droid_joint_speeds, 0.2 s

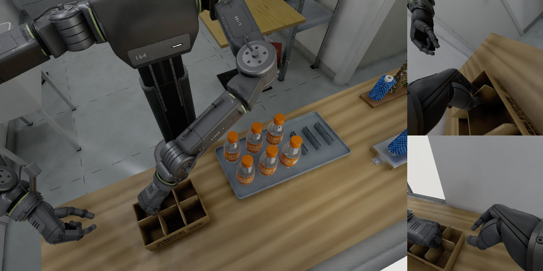R joints 99 77 -114 98 127 -30 7, 534 -303 1078, -3 64 -77, 100 5 0, 6, tips 13 26 104, 13 52 105, 5 37 62, -8 34 56, -18 33 50. L joints 81 2 -107 73 86 -29 -11, 511 -172 961, 15 -6 -99, -14 99 -8, 0, tips 13 -33 104, 14 -44 106, 6 -37 55, -9 -36 49, -18 -34 44. Torso joints 820. Base. Camera 766 -58 1610, -55 13 -83, 35 93 -9

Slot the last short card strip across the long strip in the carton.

[0.00, 0.00, 0.00, 0.00, 0.00, 0.00, 0.00, 0.92, 0.000, 0.000, 0.000, 0.000, 0.000, 0.000, 0.000, 0.000, 0.000, 0.000, 0.000, 0.000, 0.000, 0.000, 0.000, -0.01, -0.01, 0.00, -0.01, -0.01, 0.00, 0.00, 1.00, -0.007, 0.038, 0.008, -0.005, -0.028, 0.008, 0.000, 0.000, 0.000, 0.000, 0.000, 0.000, 0.000, 0.000, 0.000, 0.000, 0.000, 0.000, 0.00]
